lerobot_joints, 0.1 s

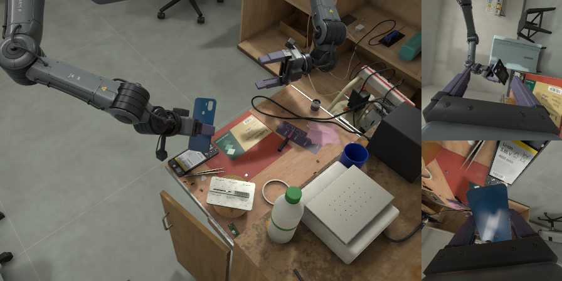R joints 74 16 -88 73 -58 23 5, 490 83 865, -26 65 -72, -65 -66 -36, 75. L joints 23 75 -48 91 -40 75 115, 393 311 937, 0 -100 0, 0 0 -100, 90. Torso joints 373. Camera 1135 -69 1696, -57 17 -80, 29 96 -1
{"right_j1.pos": 74.0, "right_j2.pos": 15.7, "right_j3.pos": -87.9, "right_j4.pos": 72.5, "right_j5.pos": -58.0, "right_j6.pos": 22.7, "right_j7.pos": 4.6, "right_grip.pos": 79, "left_j1.pos": 23.5, "left_j2.pos": 75.0, "left_j3.pos": -48.0, "left_j4.pos": 90.7, "left_j5.pos": -40.1, "left_j6.pos": 74.6, "left_j7.pos": 115.3, "left_grip.pos": 96, "t1.pos": 373.0}

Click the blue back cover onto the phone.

{"right_j1.pos": 76.7, "right_j2.pos": 14.5, "right_j3.pos": -90.7, "right_j4.pos": 73.7, "right_j5.pos": -60.8, "right_j6.pos": 19.3, "right_j7.pos": 11.8, "right_grip.pos": 73, "left_j1.pos": 23.4, "left_j2.pos": 75.1, "left_j3.pos": -47.9, "left_j4.pos": 90.8, "left_j5.pos": -40.1, "left_j6.pos": 74.5, "left_j7.pos": 115.4, "left_grip.pos": 96, "t1.pos": 372.8}
